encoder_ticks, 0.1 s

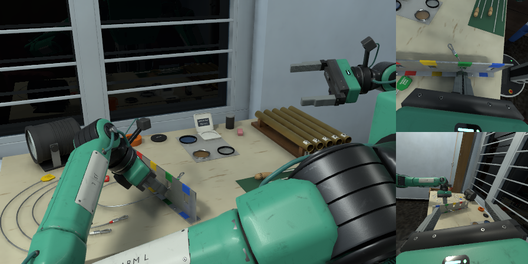R joints 36 19 -20 127 -110 61 -33, 527 -14 276, 36 93 -7, 86 -30 41, 110. L joints 33 58 -26 100 -80 83 -57, 564 329 46, 9 -65 -76, -99 -14 0, 2. Torso joints 569. Camera -188 532 528, 85 -34 -40, -37 -93 0
2460,2270,1820,3492,800,2741,1669,110,2426,2712,1756,3190,1137,2990,1405,2,569

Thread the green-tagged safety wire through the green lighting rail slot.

2460,2270,1820,3492,800,2741,1669,110,2427,2713,1755,3193,1134,2990,1406,16,569
